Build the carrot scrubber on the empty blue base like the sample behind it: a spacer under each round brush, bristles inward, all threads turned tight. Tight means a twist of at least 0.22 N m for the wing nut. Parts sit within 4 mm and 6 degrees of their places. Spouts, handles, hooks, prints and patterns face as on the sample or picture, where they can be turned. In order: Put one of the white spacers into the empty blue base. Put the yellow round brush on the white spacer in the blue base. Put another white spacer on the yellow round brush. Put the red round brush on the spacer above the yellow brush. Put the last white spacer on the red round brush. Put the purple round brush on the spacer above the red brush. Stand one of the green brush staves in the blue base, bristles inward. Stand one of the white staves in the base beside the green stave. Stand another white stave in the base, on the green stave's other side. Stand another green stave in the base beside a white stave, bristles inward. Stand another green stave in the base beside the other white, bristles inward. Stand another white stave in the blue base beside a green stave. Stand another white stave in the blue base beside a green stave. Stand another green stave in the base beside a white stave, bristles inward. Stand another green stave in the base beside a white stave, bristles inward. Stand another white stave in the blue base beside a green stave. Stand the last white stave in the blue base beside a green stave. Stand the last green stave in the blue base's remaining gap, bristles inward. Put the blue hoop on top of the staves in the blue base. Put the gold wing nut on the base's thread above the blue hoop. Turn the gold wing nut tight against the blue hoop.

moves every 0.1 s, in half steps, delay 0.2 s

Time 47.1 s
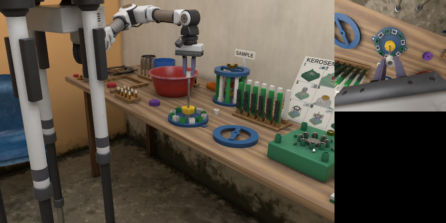C521 R522588593500600500407500536023e453530654

R500508500
hold
R500500500
hold
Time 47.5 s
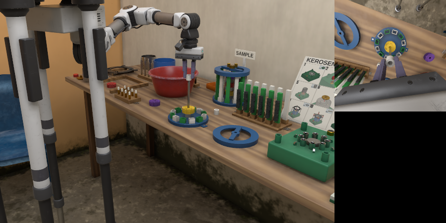C521 R522591593500600500407500536023e454531654

R500502500500500500509
R500514500
R500528500504500500500
R502536500516500494500
R502538502529500489500
